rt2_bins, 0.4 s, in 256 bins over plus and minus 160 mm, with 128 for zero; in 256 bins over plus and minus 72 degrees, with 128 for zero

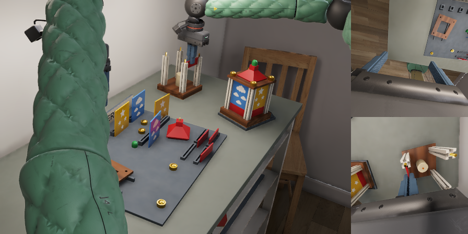R 899 -461 144, 0 0 -100, 99 -11 0, 2. L 687 362 340, 0 0 -100, 0 -100 0, 110. Base. Camera 216 852 709, 42 -77 -48, -85 -52 8

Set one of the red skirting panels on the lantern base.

0 128 128 88 128 128 128 255 128 128 128 128 128 128 0 128 128 128
